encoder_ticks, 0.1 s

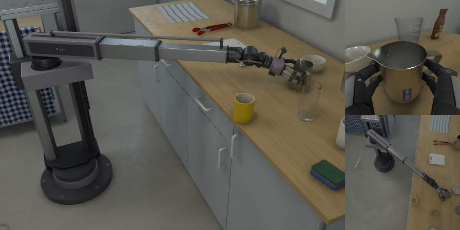R joints -57 271 299 6 -18 84, 749 1076 63, 50 81 -31, 85 -52 0, 76, tips 18 -47 147, 18 46 147, -18 47 147, -18 -48 147. Torso joints 670. Camera 1824 69 792, -78 28 -56, 36 93 -4
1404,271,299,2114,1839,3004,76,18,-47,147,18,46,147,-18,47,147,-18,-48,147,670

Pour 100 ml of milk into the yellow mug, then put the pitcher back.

1404,270,299,2115,1839,3004,64,18,-45,147,18,43,147,-18,44,147,-18,-46,147,670
